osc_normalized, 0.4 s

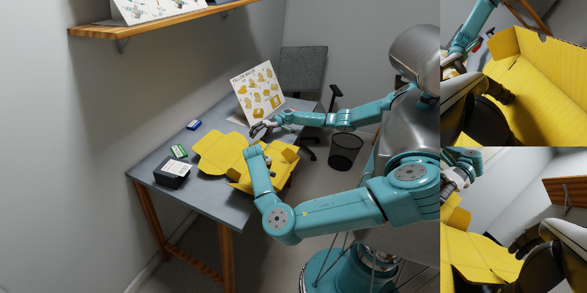R 618 -168 55, 36 67 -65, 30 57 76, 53, tips 14 13 124, 22 81 126, 4 81 125. L 500 22 15, 11 -3 -99, 4 100 -3, 95, tips 14 11 123, 21 -99 126, 4 -101 125. Base. Camera 239 736 734, 44 -67 -60, -85 -52 -5

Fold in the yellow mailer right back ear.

[-0.046, 0.370, 0.168, -0.284, 0.131, 0.074, -0.08, 0.000, 0.000, 0.000, 0.000, 0.000, 0.000, 0.000, 0.000, 0.000, 0.000, 0.000, 0.000, 0.000, 0.000, 0.000, -0.92, 0.000, 0.000, 0.000, 0.000, 0.000, 0.000, 0.000, 0.000, 0.000, 0.000, 0.000, 0.000]
